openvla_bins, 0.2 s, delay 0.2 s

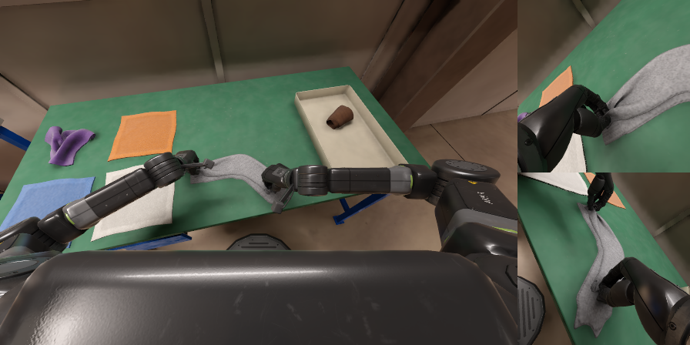R 44 57 615, 0 48 88, -71 -62 34, 0, tips 14 51 120, 17 57 126, 4 55 125, -13 50 122, -28 52 109. L -234 -4 649, 0 48 88, 16 86 -48, 0, tips 17 -43 122, 21 -58 125, 4 -56 125, -13 -51 122, -27 -54 109. Base. Head 0 60. Camera 1407, 0 -48 -88

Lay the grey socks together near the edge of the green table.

129 128 125 128 128 128 0 128 128 128 128 128 128 128 128 128 128 128 128 128 128 128 128 129 126 128 128 128 1 128 128 128 128 128 128 128 128 128 128 128 128 128 128 128 128 128 128 128 128
